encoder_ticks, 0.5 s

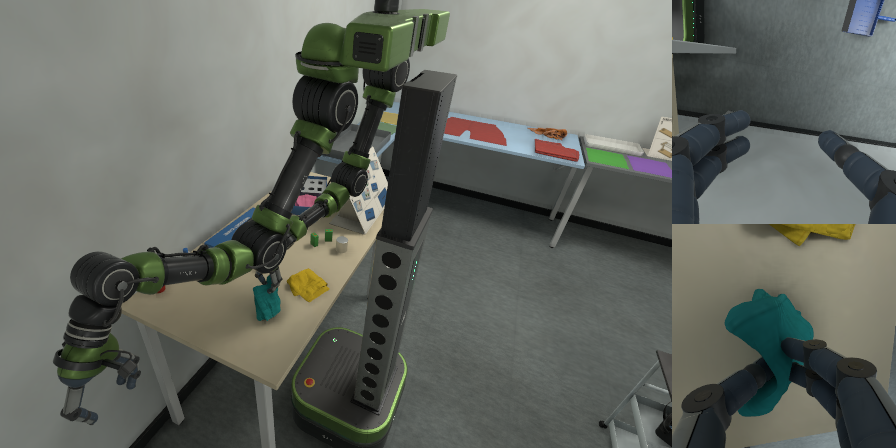R joints -76 19 65 -36 -79 -95, 252 257 113, -7 0 -100, -100 6 7, 0, tips 0 -10 146, 12 6 147, -12 7 147. L joints 79 34 84 -10 -79 -166, 182 845 371, 0 0 -100, -8 100 0, 55, tips 0 37 146, 12 -36 147, -12 -35 147. Torso joints 818. Base. Camera -309 1025 1014, 33 -76 -56, -90 -43 6
1180,2263,2784,1637,1154,972,0,0,-10,146,12,6,147,-12,7,147,2947,2433,3004,1930,1150,161,55,0,37,146,12,-36,147,-12,-35,147,818,0,0,2048

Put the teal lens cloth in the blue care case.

1189,2201,2961,1606,1037,942,0,0,21,126,12,-19,133,-12,-18,133,2947,2433,3005,1930,1150,161,56,0,38,145,12,-35,147,-12,-36,147,818,0,0,2048
